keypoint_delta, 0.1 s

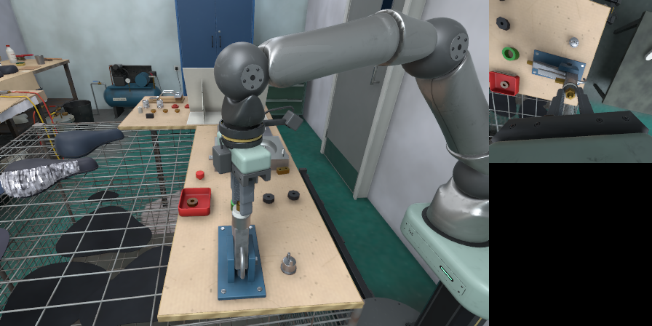R 1 296 381, 1 100 -1, 41 -1 -91, 25. Base. Camera 494, 1 49 87, 100 -2 0

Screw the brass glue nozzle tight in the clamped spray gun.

R500500500510499477490500523 B500500500
